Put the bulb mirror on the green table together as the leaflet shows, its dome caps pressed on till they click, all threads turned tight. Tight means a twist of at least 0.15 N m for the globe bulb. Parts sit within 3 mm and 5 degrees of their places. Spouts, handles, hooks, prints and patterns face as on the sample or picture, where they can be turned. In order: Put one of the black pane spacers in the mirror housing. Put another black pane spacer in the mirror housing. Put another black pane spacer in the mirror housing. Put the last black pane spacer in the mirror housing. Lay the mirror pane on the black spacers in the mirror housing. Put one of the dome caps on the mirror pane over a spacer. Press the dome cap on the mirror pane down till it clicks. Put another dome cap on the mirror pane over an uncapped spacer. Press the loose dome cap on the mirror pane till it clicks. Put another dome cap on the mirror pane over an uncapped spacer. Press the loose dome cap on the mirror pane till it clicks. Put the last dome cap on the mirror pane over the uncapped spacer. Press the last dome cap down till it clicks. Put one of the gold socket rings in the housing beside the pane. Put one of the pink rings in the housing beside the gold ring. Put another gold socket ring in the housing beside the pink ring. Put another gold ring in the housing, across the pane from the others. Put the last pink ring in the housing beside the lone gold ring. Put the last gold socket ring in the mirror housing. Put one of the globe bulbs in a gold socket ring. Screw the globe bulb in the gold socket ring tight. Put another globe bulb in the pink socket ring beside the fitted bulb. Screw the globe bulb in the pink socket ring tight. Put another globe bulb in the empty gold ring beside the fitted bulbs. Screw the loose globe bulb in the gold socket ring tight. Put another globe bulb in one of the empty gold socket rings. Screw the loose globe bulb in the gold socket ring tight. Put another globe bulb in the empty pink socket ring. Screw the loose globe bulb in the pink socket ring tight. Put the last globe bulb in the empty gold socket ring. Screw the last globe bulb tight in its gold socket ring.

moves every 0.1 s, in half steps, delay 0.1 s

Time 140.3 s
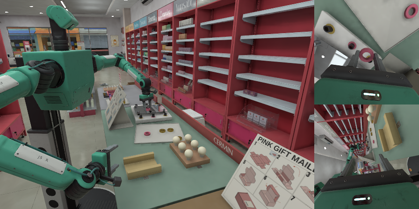C518 R454614421531516594499599483074e370543352 L478632617505600496427501432044e407537673

L492502604497500495500
L490502604496500497500
L490502604496500497500
L492502604497500495500
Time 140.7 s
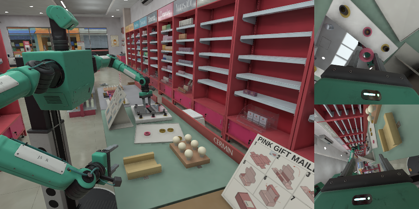C518 R454614422531516594499599483074e370543352 L476633640507599492427500432044e392538675

L492502604497500495500
L490500602497500495500e464506500
L490500604495500495500e470512499
L492502602495500495500
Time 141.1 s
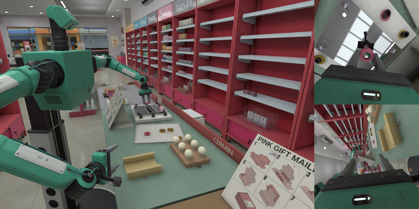C518 R454614422531516594499599483074e370543352 L474633663511599489427500432044e384539676

L492502602497500495500
L490504602497500495500
L490506600497500495500
L491510596497500495500
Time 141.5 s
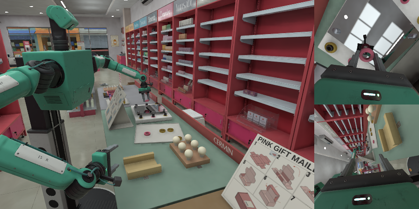C518 R454614422531516594499599483074e370543352 L472634686514598485427500432044e383539676

L494520580497500495500
L493528562
L495534538
L497534518
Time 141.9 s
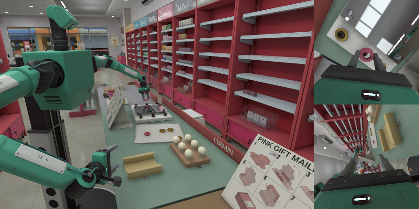C518 R454614422531516594499599483074e370543352 L471639702516597483427501432044e391539676

L497520506
hold
hold
hold
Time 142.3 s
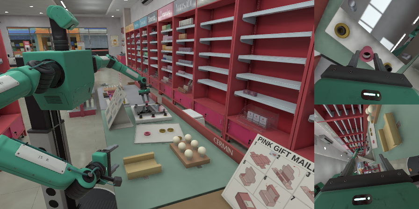C518 R454614422531516594499599483074e370543352 L470643703516597484427501432044e393539675

hold
L498498498
L499498496
hold
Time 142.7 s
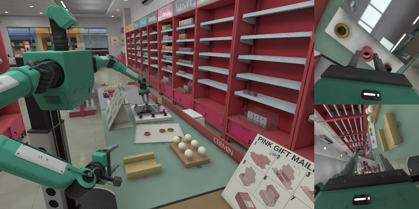C518 R454614422531516594499599483074e370543352 L471643703516597483427501432044e393539675

hold
hold
L498504498
L497510495
L499508494502500502500
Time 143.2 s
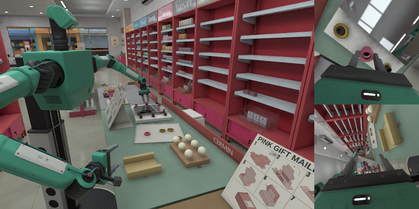C518 R454614422531516594499599483074e370543352 L471644703516597484427501432044e394539675

L503504492505500505500
L503504494512500512500
L501506496517500517500
L498510498521500518500
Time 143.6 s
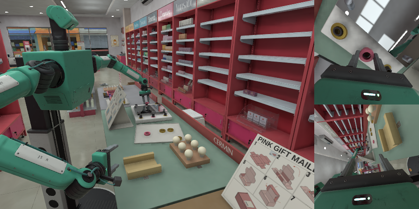C518 R454614422531516594499599483074e370543352 L471646702506600494427500432044e397539675

L498516500520500516500
L498518500510500510500e523506494
L496516499503500505500e515508495
L496510499
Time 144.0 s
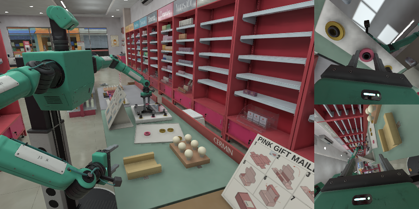C518 R454615422531516594499599483074e370543352 L471650702500600501427500432044e401540674

hold
hold
hold
L498498498500500500512
hold
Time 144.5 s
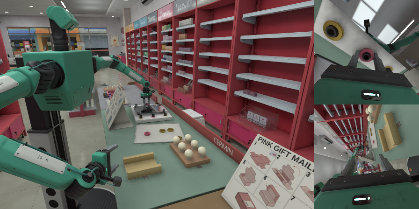C518 R454614422531516594499599483074e370543352 L471650702500600501427500432047e402540674

L498498500
hold
L498486500
L498468500
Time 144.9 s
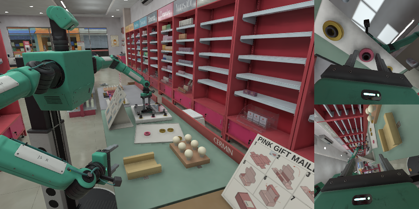C518 R454614422531516594499599483074e370543352 L471650702500600501427500432056e401540674

L499444494
L501422484
L509420461500506500500
L516438432500518500500
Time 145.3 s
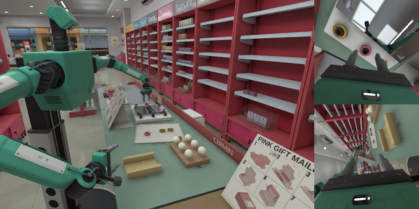C518 R454614422531516594499599483074e370543352 L472635698500600500426500433056e392539675

L522462410502528500500
L523484403500530500500
L524498397500528500500
L524500397500526500500
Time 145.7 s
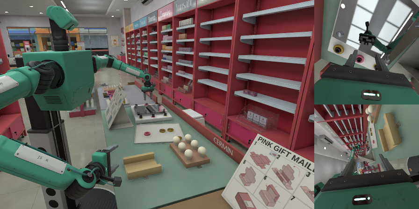C518 R454614422531516594499599483074e370543352 L479631674500600501412501453056e393538675

L522500396500526500500
L522500396498526500500
L524500397498526500500
L524502397500526500500
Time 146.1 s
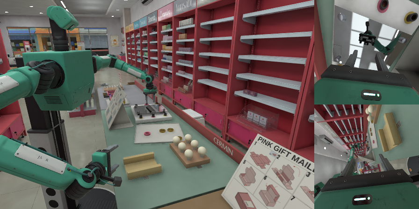C518 R454614422531516594499599483074e370543352 L484631654500600501405500468056e401538674

L524502397500528500500
L524500397498528500500
L522500398498526500500e564496481
L522500398500526500500e574494474
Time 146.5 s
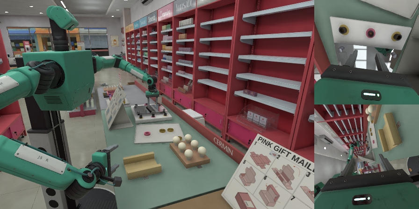C518 R454614422531516594499599483074e370543352 L489632632500600501401500488056e414538671

L524500397500526500500
L524500397500526500500
L524500399500526500500
L524500399498528500500
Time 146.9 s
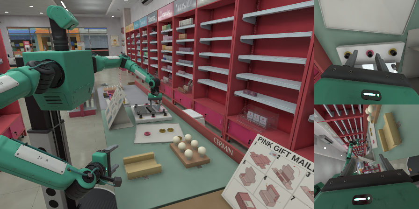C518 R454614421531516594499599483074e370543352 L496633607500600501401500511056e431539663

L524500399498528500500e575502452
L524500399500526498500e577502447
L524506399500528498503e578504439
L524514401500530500500
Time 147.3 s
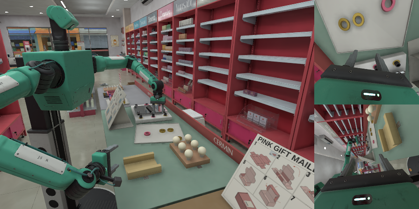C518 R454615421531516594499599483074e370543352 L501634587501600501404500529059e447540652

L522524410498528500500
L515536427498522500500
L512546445500514500500
L509556461500506502500
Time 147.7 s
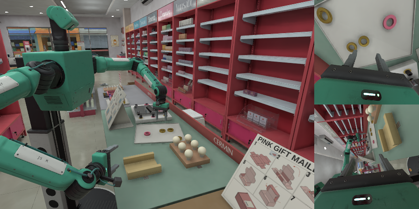C518 R454614421531516594499599483074e370543352 L506641570500600501411500545059e459545639

L504556476
L502548490e512524478
L500532498e506514487
L498514502e503504494
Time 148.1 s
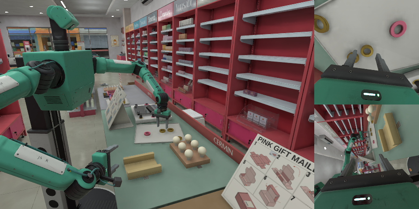C518 R454614421531516594499599483074e370543352 L507652567499600501411499546059e462550634

hold
hold
hold
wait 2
L497500506
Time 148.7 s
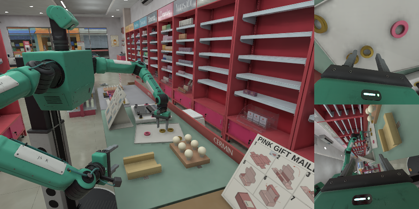C518 R454614421531516594499599483074e370543352 L507652567500600501411499546059e463550634

hold
hold
hold
L498510500
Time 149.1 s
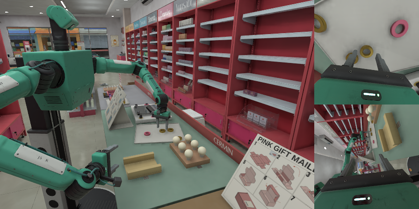C518 R454614421531516594499599483074e370543352 L507652567500600501411499545059e462550634

L498522500
L498526502
L498524502
L498514502
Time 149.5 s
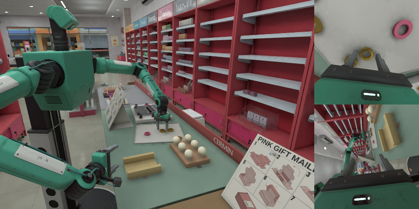C518 R454614421531516594499599483074e370543352 L506658567499600501411499545059e463553632

hold
hold
L498498502500500500460
L500498502500500500460
L500500502498500500460
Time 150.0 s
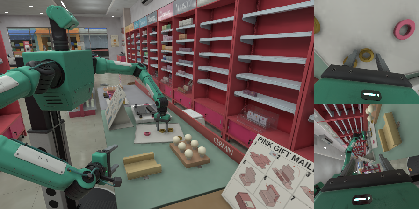C518 R454614421531516594499599483074e370543352 L506658567499600501411499545047e463554632

L498500502498500500490
L498500502500500500490
L498500502500500500490
hold
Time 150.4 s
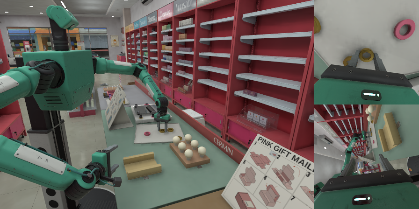C518 R454614421531516594499599483074e370543352 L506658567500600500411499545045e463554632

hold
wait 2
L498480502
L497456504
L496430511
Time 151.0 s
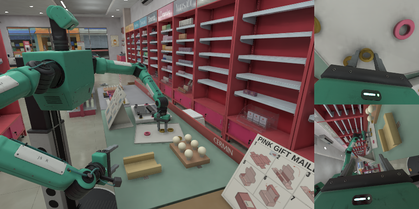C518 R454615421531516594499599483074e370543352 L506654567500600500411500545045e462552634

L490414521e485454530
L480412541e470452545
L471422560498500502500e453458559
L464444577495500503500e437472568
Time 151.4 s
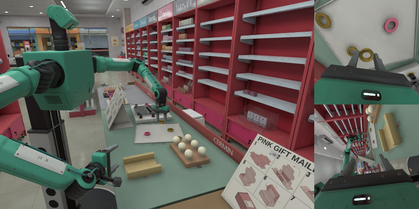C518 R454615421531516594499599483074e370543352 L504638573500600500411500545045e454542645

L460464588495500503500e429484567
L457484596495500503500e424490564
L455496596495500503500
L455502596495500503500
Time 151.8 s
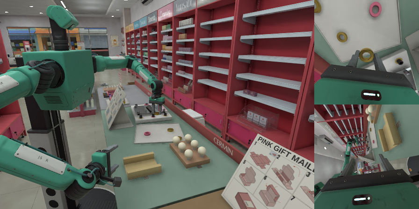C518 R454614421531516594499599483074e370543352 L495631592498600496411500545045e437539659

L454502597495500503500
L457502596
L457502596498500502500
L455502596495500503500
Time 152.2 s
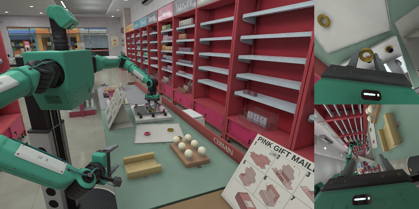C518 R454614421531516594499599483074e370543352 L485632613496600493411500546045e418539669

L455502596495500503500
L455502596495500503500
L457500596
L457500596496500501500
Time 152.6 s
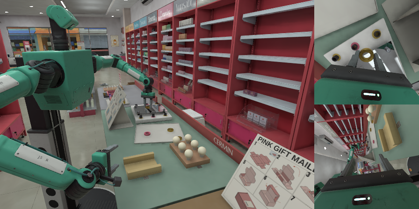C518 R454614422531516594499599483074e370543352 L475633634494599489411499546045e400538674

L455502594495500503500
L455502596497500504500
L457500596498500502500e447502503
L457502596496500501500e451504501
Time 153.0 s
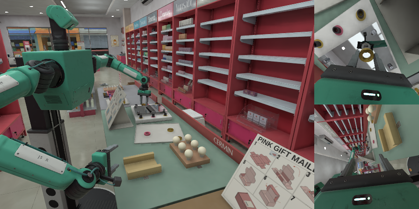C518 R454614422531516594499599483074e370543352 L464633658492599485411499546045e387537676

Re500502502 L455502596495500503500e459504501
L455500596495500503500
L457502594
L455506594497500504500
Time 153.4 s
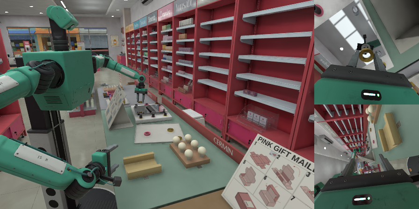C518 R454614422531516594499599483074e370543352 L456634676490598482411500546045e379537676

L458510588495500503500
L464520575
L473528558498500502500
L484534536
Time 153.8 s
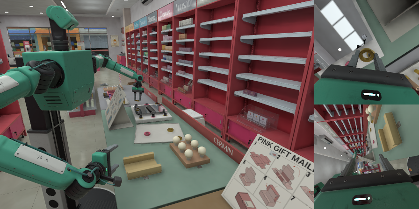C518 R454614422531516594499599483074e370543352 L447638695488597479411499546045e380537676

L491534517
L495520505
hold
hold
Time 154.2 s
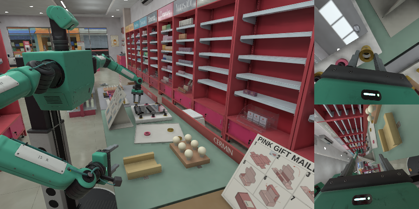C518 R454614422531516594499599483074e370543352 L446643698488597479411499546045e383538676

hold
hold
L499498496
L499498494
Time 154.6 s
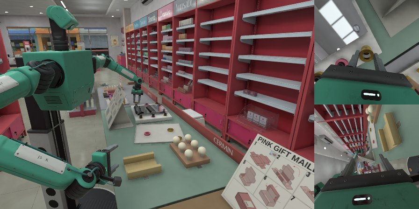C518 R454614422531516594499599483074e370543352 L446643698488597479411499546045e383538676

hold
hold
hold
L496506497
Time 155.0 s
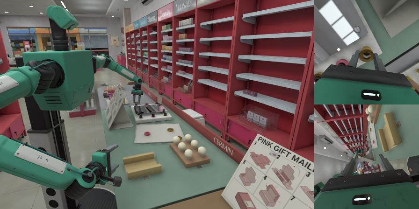C518 R454614422531516594499599483074e370543352 L446643697488597479411499546045e383537676

L495512495
L493510493504500499500
L494504491509500495500
L495502493514500490500e468500498
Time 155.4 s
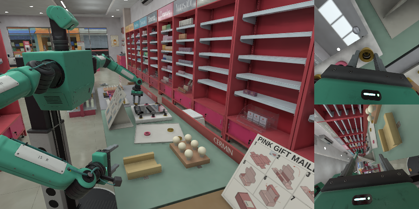C518 R454614422531516594499599483074e370543352 L445645696490598484411499546045e382537676

L496504497521500487500
L498510498522500488500
L500516498522500488500
L500518498514500492500
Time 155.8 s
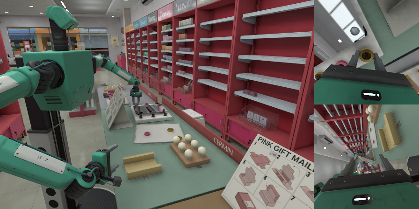C518 R454614422531516594499599483074e370543352 L445648696498600499411499546045e376537676

L500516500
L498510500
hold
hold
